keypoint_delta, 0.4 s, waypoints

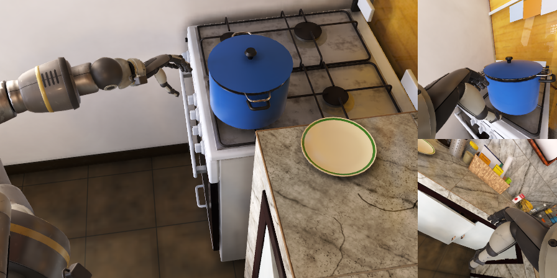R -89 650 129, 0 100 0, 99 0 -12, 81, tips 13 -10 103, 18 89 104, 3 90 105, -11 90 102, -24 88 86. L -92 808 816, 64 77 -3, -40 31 -86, 60, tips 13 -3 105, 18 -75 105, 3 -76 105, -10 -76 102, -23 -78 91. Camera 1761, -2 79 61, 100 3 0

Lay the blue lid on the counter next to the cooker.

R500500500 L569409516434527505452544490t500499500i500500500m500500500r500500500l500501500
